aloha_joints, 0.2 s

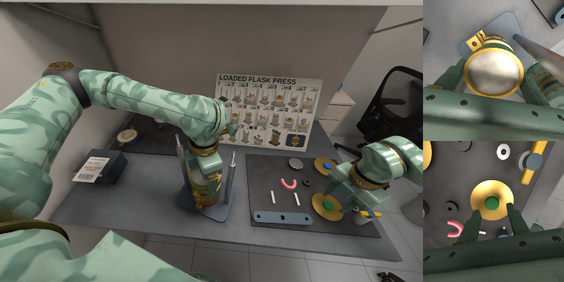R joints 90 47 -101 101 -124 91 73, 469 -237 67, -1 -1 -100, -70 -71 1, 46. L joints 97 42 -96 129 118 -103 75, 355 144 143, 1 1 -100, -70 -72 -1, 92. Torso joints 359. Base. Camera 133 32 537, 64 27 -72, 39 -92 0
[1.684, 0.728, -1.682, 2.246, 2.065, -1.798, 1.310, 0.83, 1.573, 0.819, -1.764, 1.771, -2.166, 1.591, 1.282, 0.42, 0.359, 0.000, 0.000, 0.000]

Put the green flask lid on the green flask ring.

[1.664, 0.729, -1.688, 2.244, 2.036, -1.789, 1.305, 0.74, 1.532, 0.802, -1.765, 1.742, -2.181, 1.553, 1.295, 0.42, 0.359, 0.000, 0.000, 0.000]
